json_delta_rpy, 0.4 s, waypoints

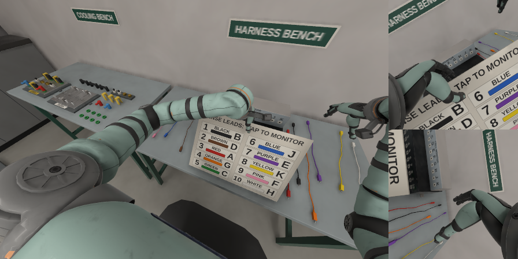R 550 -279 311, 21 -34 -92, 85 52 1, 81, tips 13 -10 103, 18 89 104, 3 90 105. L 478 -16 257, 0 -34 -94, -100 -1 0, 39, tips 12 -14 104, 18 -65 105, 4 -66 105. Base. Head 25 48. Camera 80 33 636, 58 28 -76, 42 -91 -1

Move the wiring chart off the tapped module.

{"right": {"position": {"x": 0.0, "y": -0.3, "z": 0.0}, "thumb": {"thumb_x": -0.1, "thumb_y": 0.1, "thumb_z": 0.0}, "index": {"index_x": 0.1, "index_y": -0.1, "index_z": 0.0}}, "left": {"position": {"x": -0.4, "y": -0.1, "z": -13.7}, "rotation": {"roll": 0.0, "pitch": 0.1, "yaw": 0.5}, "thumb": {"thumb_x": -0.1, "thumb_y": 0.3, "thumb_z": 0.0}, "index": {"index_x": 0.0, "index_y": -0.2, "index_z": 0.0}, "middle": {"middle_x": 0.0, "middle_y": -0.2, "middle_z": 0.0}}, "base": {"forward": 0.0, "left": 0.2, "turn_left": 0.0}}
